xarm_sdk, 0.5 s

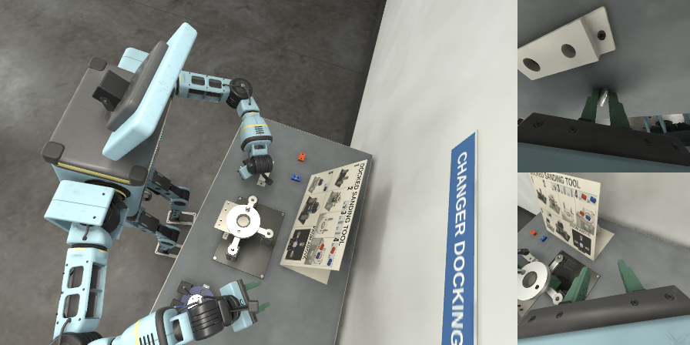R 528 -393 261, 63 37 -69, 50 -86 -1, 50. L 421 119 15, -30 29 -91, -71 -70 1, 20. Base. Camera 461 -457 1154, 2 45 -89, 99 12 8
right.set_servo_cartesian([528.5, -393.3, 261.5, -179.5, -46.6, 29.9])
right.set_gripper_position(390)
left.set_servo_cartesian([421.3, 119.2, 15.2, 179.4, 24.4, -45.5])
left.set_gripper_position(155)
base.move(0.0, 0.0, 0.0)

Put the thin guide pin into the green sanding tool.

right.set_servo_cartesian([528.9, -393.2, 260.9, -179.5, -46.6, 29.9])
left.set_servo_cartesian([420.7, 119.5, 24.1, 179.2, 24.4, -45.6])
left.set_gripper_position(0)
base.move(-0.1, 0.0, 0.0)
